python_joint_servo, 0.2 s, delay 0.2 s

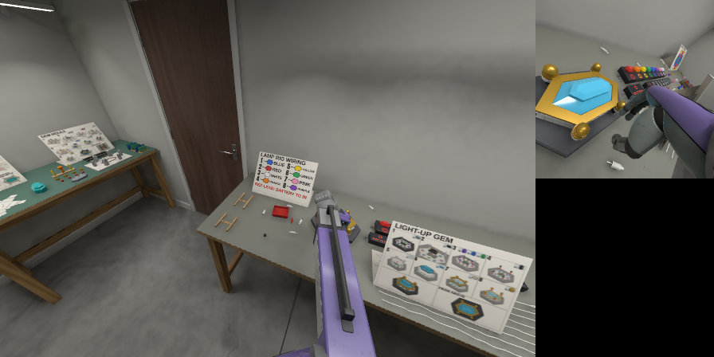R joints 23 88 73 -36 -78 76, 567 -324 985, 0 0 -100, -8 -100 0, 35, tips 14 22 122, 24 72 123, 6 72 123, -9 32 79, -18 32 70. Torso joints 706. Base. Camera 42 152 1703, 80 -17 -57, -21 -98 0
arm.servo_j([0.394, 1.535, 0.073, -0.624, -1.354, 1.335])
arm.gripper.move(0.035)
arm.move_thumb(0.014, 0.022, 0.122)
arm.move_index(0.024, 0.072, 0.123)
arm.move_middle(0.006, 0.072, 0.123)
arm.move_ring(-0.009, 0.032, 0.079)
arm.move_little(-0.018, 0.032, 0.070)
torso.move(0.706)
base.move(0.000, 0.000, 0.000)

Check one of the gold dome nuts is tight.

arm.servo_j([0.400, 1.534, 0.059, -0.552, -1.168, 1.061])
arm.move_thumb(0.015, 0.022, 0.122)
arm.move_middle(0.006, 0.073, 0.123)
arm.move_ring(-0.009, 0.032, 0.078)
arm.move_little(-0.018, 0.033, 0.071)
